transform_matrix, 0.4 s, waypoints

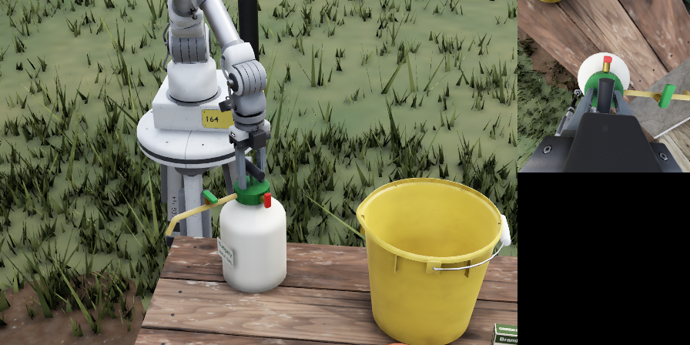R 452 221 959, 0 0 -100, 65 -76 0, 37. Camera 1863 456 1888, -83 -13 -54, -14 99 -3
matrix: 0.757 0.654 0.004 0.452 0.654 -0.757 0.002 0.221 0.004 0.001 -1.000 0.959; gripper: 0.037

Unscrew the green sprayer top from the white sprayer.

matrix: 0.757 0.654 0.002 0.452 0.654 -0.757 0.001 0.221 0.002 0.001 -1.000 0.957; gripper: 0.000
